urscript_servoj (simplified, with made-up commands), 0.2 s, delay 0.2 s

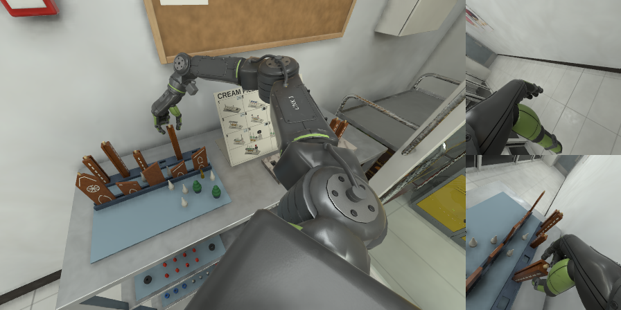R joints 102 53 -109 65 133 -65 -63, 566 -331 174, 0 0 -100, 44 90 0, 23, tips 15 20 124, 15 73 125, 7 43 74, -10 40 65, -21 39 59. L joints -23 61 70 135 67 -113 37, 269 483 255, 0 0 -100, -85 -53 -1, 96, tips 15 12 123, 21 -106 124, 4 -106 125, -13 -107 122, -28 -104 102. Torso joints 444. Base. Head -52 46. Camera 70 -64 566, 43 -55 -72, -79 -61 0
right: servoj([1.7859, 0.9280, -1.9017, 1.1263, 2.3225, -1.1391, -1.0933])
right: rq_move(194)
right: set_thumb([0.015, 0.020, 0.124])
right: set_index([0.015, 0.073, 0.125])
right: set_middle([0.007, 0.043, 0.074])
right: set_ring([-0.010, 0.040, 0.065])
right: set_little([-0.021, 0.039, 0.059])
left: servoj([-0.4085, 1.0724, 1.2257, 2.3479, 1.1641, -1.9706, 0.6535])
left: rq_move(0)
left: set_thumb([0.015, 0.012, 0.123])
left: set_index([0.021, -0.106, 0.124])
left: set_middle([0.004, -0.106, 0.125])
left: set_ring([-0.013, -0.107, 0.122])
left: set_little([-0.028, -0.104, 0.102])
set_torso([0.444])
set_base([0.000, 0.000, 0.0000])
set_head([-0.9132, 0.7981])

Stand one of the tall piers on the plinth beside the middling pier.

right: rq_move(225)
right: set_thumb([0.015, 0.028, 0.124])
right: set_index([0.015, 0.065, 0.125])
right: set_ring([-0.010, 0.040, 0.066])
